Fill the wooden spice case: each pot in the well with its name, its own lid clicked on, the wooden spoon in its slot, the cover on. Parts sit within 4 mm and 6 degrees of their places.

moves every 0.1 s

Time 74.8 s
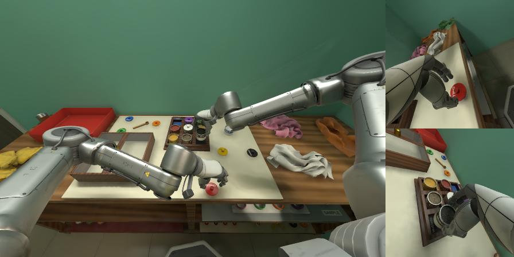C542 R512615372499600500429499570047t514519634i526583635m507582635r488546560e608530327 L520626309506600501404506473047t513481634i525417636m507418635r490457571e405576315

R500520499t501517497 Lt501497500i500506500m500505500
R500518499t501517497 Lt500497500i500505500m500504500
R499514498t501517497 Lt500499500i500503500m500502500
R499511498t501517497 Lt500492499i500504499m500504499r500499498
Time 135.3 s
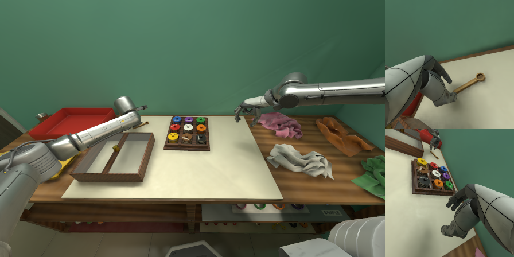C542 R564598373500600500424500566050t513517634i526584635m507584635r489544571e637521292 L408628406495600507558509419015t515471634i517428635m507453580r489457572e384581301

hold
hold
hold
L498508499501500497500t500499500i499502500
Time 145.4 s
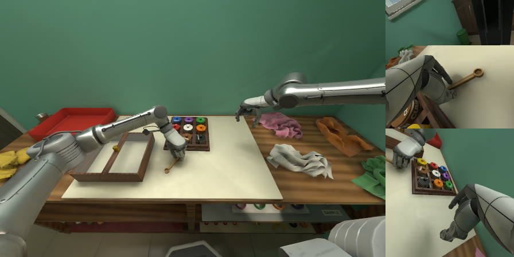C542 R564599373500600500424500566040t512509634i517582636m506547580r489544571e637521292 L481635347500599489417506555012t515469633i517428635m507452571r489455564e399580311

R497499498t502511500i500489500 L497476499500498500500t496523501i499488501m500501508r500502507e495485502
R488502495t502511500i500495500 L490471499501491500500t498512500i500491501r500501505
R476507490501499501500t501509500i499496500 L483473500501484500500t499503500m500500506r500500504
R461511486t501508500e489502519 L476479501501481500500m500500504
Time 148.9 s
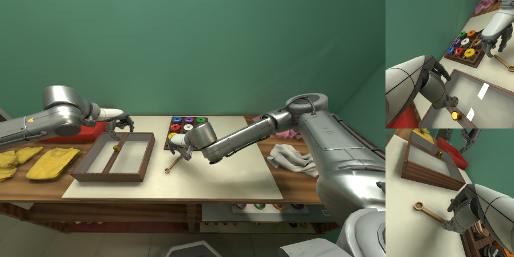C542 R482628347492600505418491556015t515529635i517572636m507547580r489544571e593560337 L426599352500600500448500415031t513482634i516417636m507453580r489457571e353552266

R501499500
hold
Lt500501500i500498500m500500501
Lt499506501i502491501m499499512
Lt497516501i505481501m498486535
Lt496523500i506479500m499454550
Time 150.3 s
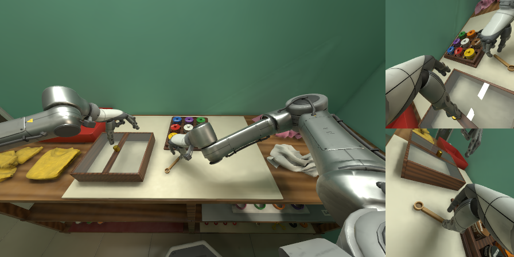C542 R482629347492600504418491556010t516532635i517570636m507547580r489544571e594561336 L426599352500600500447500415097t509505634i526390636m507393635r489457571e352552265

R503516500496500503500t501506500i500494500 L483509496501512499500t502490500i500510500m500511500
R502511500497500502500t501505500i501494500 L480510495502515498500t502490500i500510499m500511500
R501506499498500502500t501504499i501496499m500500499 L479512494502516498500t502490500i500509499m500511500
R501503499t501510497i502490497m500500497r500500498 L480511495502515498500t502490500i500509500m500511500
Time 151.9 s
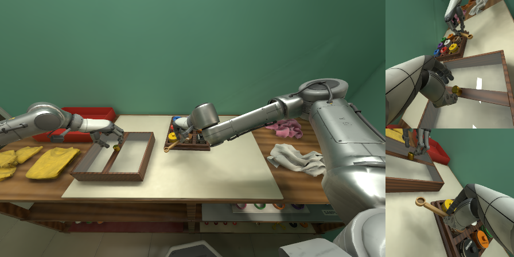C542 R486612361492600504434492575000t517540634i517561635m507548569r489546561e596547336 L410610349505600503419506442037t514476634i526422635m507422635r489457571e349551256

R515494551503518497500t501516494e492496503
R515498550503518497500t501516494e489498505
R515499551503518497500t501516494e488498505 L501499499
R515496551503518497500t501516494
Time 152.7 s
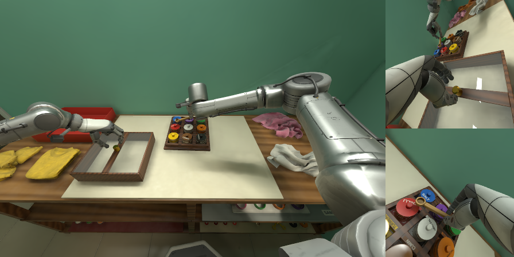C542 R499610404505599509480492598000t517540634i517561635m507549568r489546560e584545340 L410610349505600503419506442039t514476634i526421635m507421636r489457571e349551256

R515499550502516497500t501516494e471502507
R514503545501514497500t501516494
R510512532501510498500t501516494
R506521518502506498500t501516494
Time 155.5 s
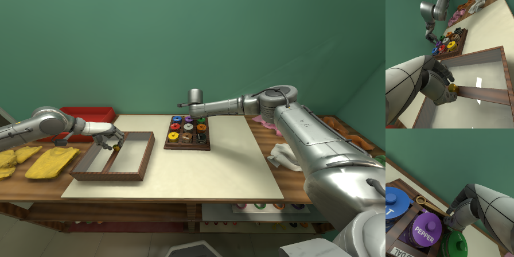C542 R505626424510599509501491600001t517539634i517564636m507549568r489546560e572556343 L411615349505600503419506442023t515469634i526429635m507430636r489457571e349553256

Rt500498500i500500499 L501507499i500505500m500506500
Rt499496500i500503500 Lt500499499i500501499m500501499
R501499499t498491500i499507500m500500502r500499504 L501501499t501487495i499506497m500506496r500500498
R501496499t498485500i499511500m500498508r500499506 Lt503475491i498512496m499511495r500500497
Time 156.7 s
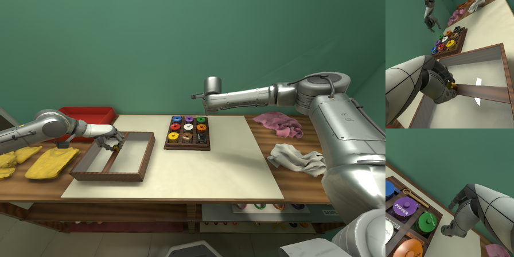C542 R523608412506600508497492600032t513518634i517584635m507547580r489544571e597543335 L411616348505600503419506442014t516465634i525434635m507435635r489456563e349554255

R549489469497497501500e547485473 L501491499t503470487r500499498
R548489469497497502500e547486469 Lt503470487
R548489469497496502500e545487466 Lt503470488i498516494r500499499
R548489469497496501500e540487465 Lt502471488r500498499
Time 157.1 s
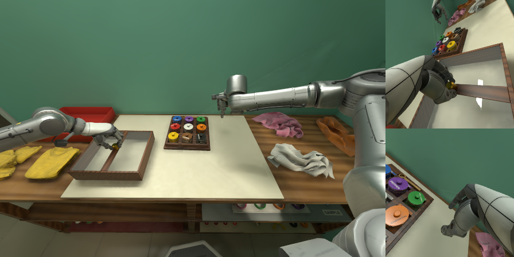C542 R542603400504600505492495600032t513518634i517584635m507547580r489544571e617537322 L410615349505600503419506442014t516465634i526434635m507435635r489455561e349553256

R549490469497497501500e538487462 Lt502471488
R548489469497497502500e536487459 Lt502471488
R548489469497497502500e534487456 Lt502471488
R547490469498497501500e529488456 Lt502471488
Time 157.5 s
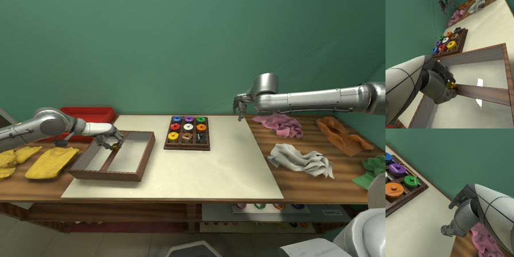C542 R561599388501600502488498599032t513518634i517584635m507547580r489544571e633531305 L410615349505600503419506442014t516465634i526434635m507435635r489453560e349554256

R543493472498497501500e524488458 Lt502471488
R537495476498498501500 Lt502471488
R527498482 Lt502471488
R518501488 Lt502471488
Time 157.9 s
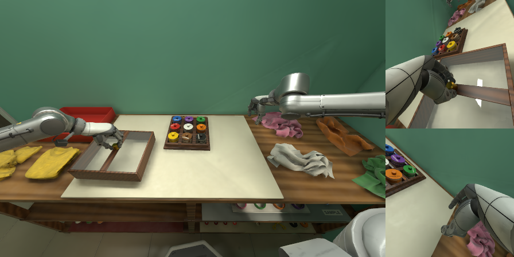C542 R577597378500600501485499599032t513518634i517584635m507547580r489544571e641527289 L410615349505600503419506442014t516465634i526434635m507435635r489453560e349553256

R509502494 Lt502471488
Lt502471488
R500499499 Lt502471488
Lt502471488
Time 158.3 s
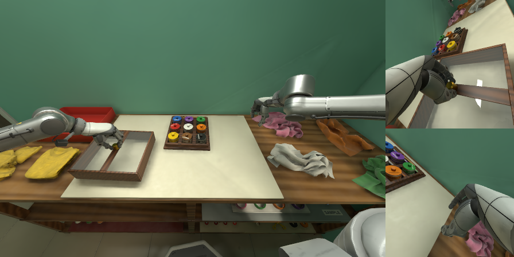C542 R579597377500600500485500599032t513518634i517584635m507547580r489544571e642527286 L410615349505600503419506442014t516465634i526434635m507435635r489453560e349553256

Lt502471488
Lt502471488
Lt502471488
R499499498 Lt502471488
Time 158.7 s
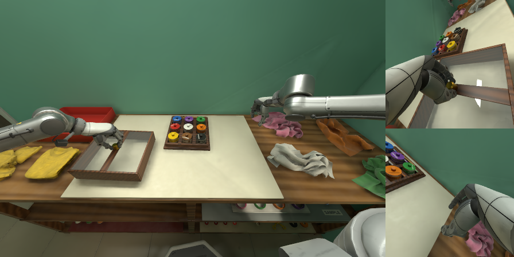C542 R579597377500600500485500599032t513518634i517584635m507547580r489544571e642527286 L410615349505600503419506442014t516465634i526434635m507435635r489453560e349553256

Lt502471488
R500499499500499500500 Lt502471488
R501499499 Lt502471488
Lt502471488
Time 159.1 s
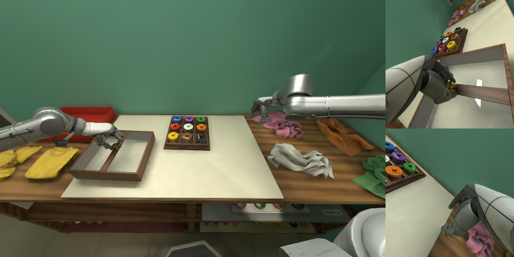C542 R579597377500600500484500599032t513518634i517584635m507547580r489544571e642527286 L410615349505600503419506442014t516465634i526434635m507435635r489453560e349553256

L501492499500498500500t502471488
L502484499500496500500t502471488
L504475501501493500500t502471488
L508467503501490500500t502471488
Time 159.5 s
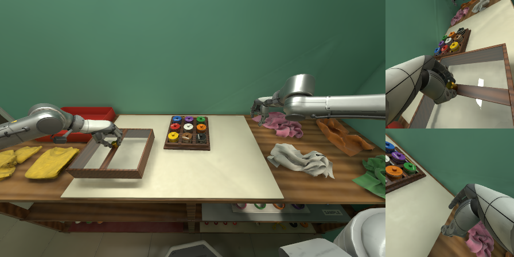C542 R579597377500600500484500599032t513518634i517584635m507547580r489544571e642527286 L411610349504600504422506437014t516465634i527434635m507435635r489453560e349551255

L516465507500486500500t502471488
L525466512500484500500t502471488
L532473516500483500500t502471488
L535479518500482499500t502471488i496516494
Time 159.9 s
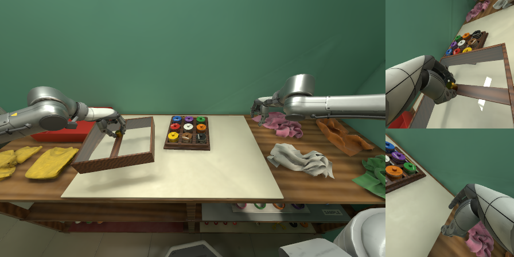C542 R579597377500600500484500599032t513518634i517584635m507547580r489544571e642527287 L420597355503600504438505422014t516465634i527434635m507435635r489453560e351549261

L536486519501481499500t502471488
L536490518501481500500t502471488
L536493518501481500500t502471488
L536495518500482500500t502471488e525513542
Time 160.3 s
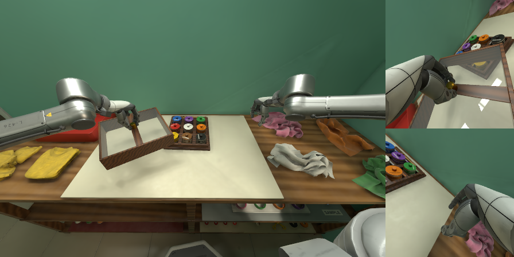C542 R579597377500600500484500599032t513518634i517584635m507547580r489544571e642527286 L435594363502600505461506408014t516465634i525434635m507435635r489453560e358555277

L536496518500482500500t502471488e529511543
L536497517501482500500t502471488e533510543
L535498517501481500500t502471488e536509542
L534497518500481500500t502471488e538506540
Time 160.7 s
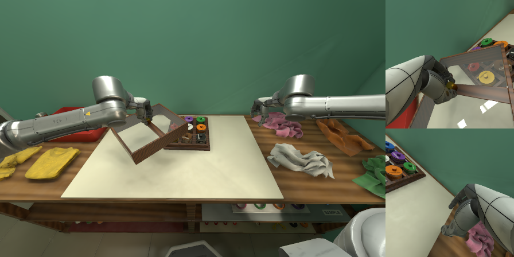C542 R579598376500600500484500599032t513518634i517584635m507547580r489544571e642527286 L449593371501600506487506401014t516465634i525434635m507435635r489453560e371559294

L534497518500481500500t502471488e542504539
L535497517500482500500t502471488e544503536
L536497518500482500500t502471488e549502535
L536497518500482501500t502471488e551501532
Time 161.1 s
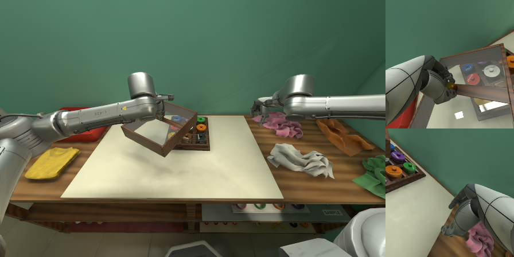C542 R579598376500600500484500599032t513518634i517584635m507547580r489544571e642527286 L464593379500600505514505401014t516465634i525434635m507435635r489453560e389560310

L537497519501481501500t502471488e555499530
L537497519501481500500t502471488e556498526
L537498519500482500500t502471488e557496522
L537499519500483500500t501471488e558495518
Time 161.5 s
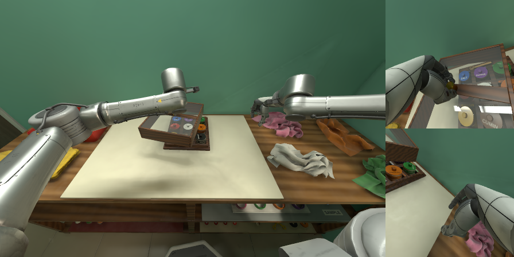C542 R578597376500600500484500599032t513518634i517584635m507547580r489544571e642527286 L479593387498600505540505408014t516465634i525434635m507435635r489453560e412559321

L534500518501485500500t501471488
L529501515501488500500t501471488
L521503511500491500500t501471488
L514505507500495500500t501471488
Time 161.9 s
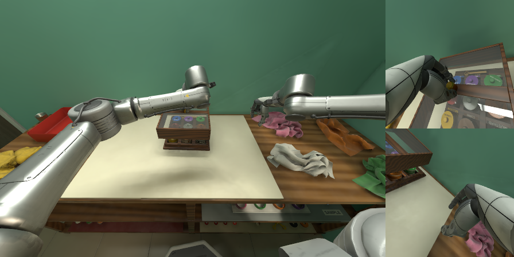C542 R578597376500600500484500599032t513518634i517584635m507547580r489544571e641527286 L491594394497600505555506417014t516465634i525434635m507435635r489453560e431558325

L507504503501497500500t501471488
L502500500501499500500t501471488
Lt501471488
Lt501471488
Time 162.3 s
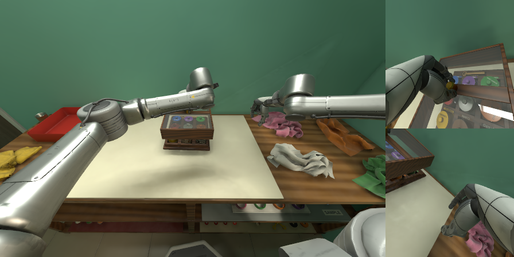C542 R578597376500600500484500599032t513518634i517584635m507547580r489544571e641527286 L494596396496600505558506419014t516465634i525434635m507435635r489453560e435559325

Lt501471488
Lt501471488
L498497498t501471488
L497497498t501471488
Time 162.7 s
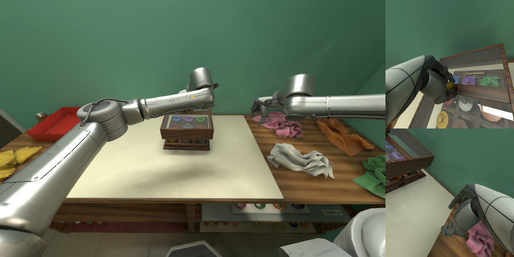C542 R578597376500600500484500599032t513518634i517584635m507547580r489544571e641527286 L494596396496600505558506419014t516465634i525434635m507435635r489453560e435559325

Lt501471488
Lt501471488
Lt500471488
Lt500471488
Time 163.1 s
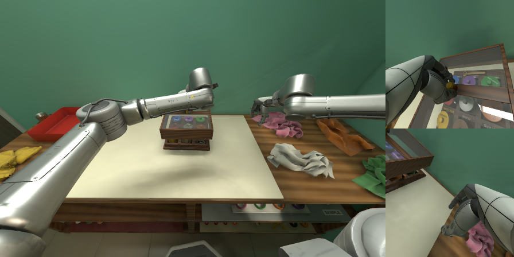C542 R578597376500600500484500599032t513518634i517584635m507547580r489544571e641527286 L494596396496600505558506419014t516465634i525434635m507435635r489453560e434559325

L499498498t500471488
L499502497501502500500t500471488
L499507497502503500500t500471488
L499513497t500471488
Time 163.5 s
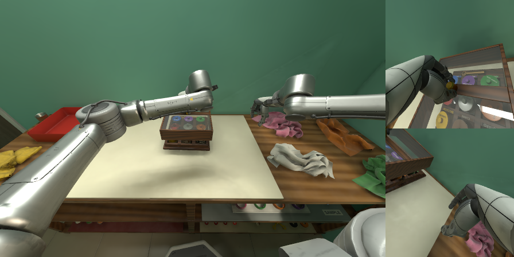C542 R578597376500600500484500599032t513518634i517584635m507547580r489544571e641527286 L494598395496600506556507418014t516465634i525434635m507435635r489453560e433561325

L498517498t500471488
L499518499t500471488e502508499
L499516499t500471488
L499514498t500472488
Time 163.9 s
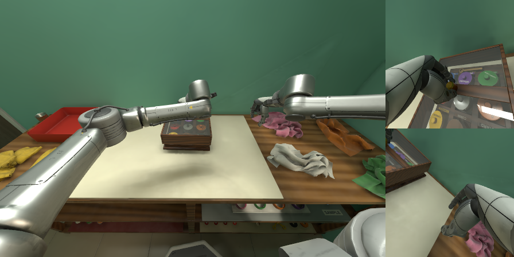C542 R578598376500600500484500599032t513518634i517584635m507547580r489544571e641527286 L494607396496600506556508417014t516465634i525434635m507435635r489453560e433565324

L499512498t500472488
L499509498t500471488
L500508498t500471489
L500507498t500471489
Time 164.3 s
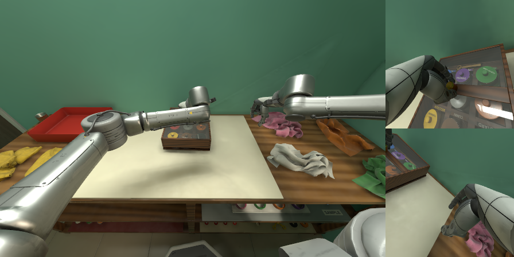C542 R578598376500600500484500599032t513518634i517584635m507547580r489544571e641527286 L494613395496600506556507417014t516465634i525434635m507435635r489453560e433568324

L499505498t500472489
L499501498t500471488
Lt499471489
Lt499472489
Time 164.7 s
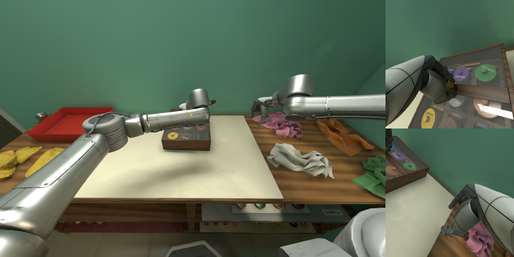C542 R578598376500600500484500599032t513518634i517584635m507547580r489544571e641527286 L494614395496600507556508417014t516465634i525434635m507436635r489453560e433570324

Lt499472489
L499501499t499480493i499512496m500509496
L499500499t500494498i500503499m500503499
L499498499t500501500i500499500m500499500
Li499499500
Li499499500m500499500
Lt500500499i499499500m500499500
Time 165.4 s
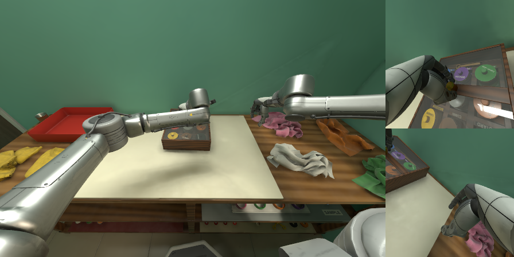C542 R578598376500600500484500599032t513518634i517584635m507547580r489544571e641527286 L493614396496600507556507417018t516468634i526432636m507434636r489453560e433570324

L499496498t500502500i500497500m500497500
L499486498500501500500t499506500i500493500m500491500r500502504
L495476496500502500500t499509500i500491499m500489499r500501505
L482474486499504500500t498510500i500490500m500489500r500501506e475487499
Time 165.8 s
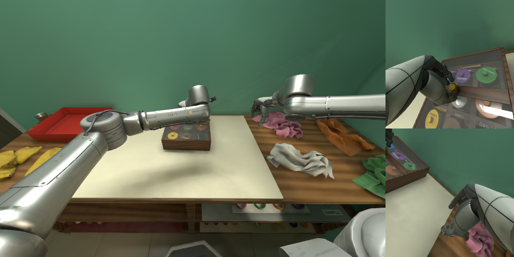C542 R578598376500600500484500599032t513518634i517584635m507547580r489544571e641527286 L493609395496600507555508417031t515473634i525425635m507425635r489454563e432567324

L468477475499507499500t499509500i500491500m500491500r500501506e455489495
L459483469498509499500
L455488466498510499500r500502504
L456491466497510499500
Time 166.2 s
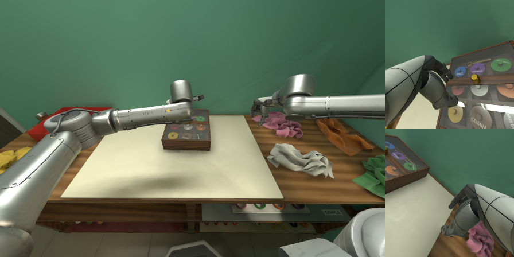C542 R578597376500600500484500599032t513518634i517584635m507547580r489544571e642527286 L478602384498600506545506411049t513482634i525416635m507417635r489456570e410565320

L456492466497511500500
L456492466497511500500e446495473
L455492466497511500500e447494469
L456492466497510500500e450493466
